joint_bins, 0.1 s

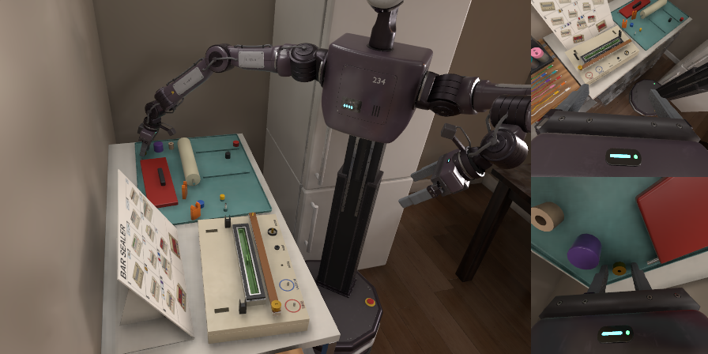R joints 67 82 -146 43 -7 26 -19, 204 -845 903, 11 -30 -95, 94 34 0, 41. L joints 138 65 -126 102 -63 54 48, 469 216 1288, -2 -67 -74, -100 3 0, 110. Torso joints 877. Base. Camera 1320 236 1830, -75 -34 -57, -46 89 6

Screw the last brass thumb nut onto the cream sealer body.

128 128 128 128 128 128 128 96 128 128 128 128 128 128 128 255 128 128 128 128
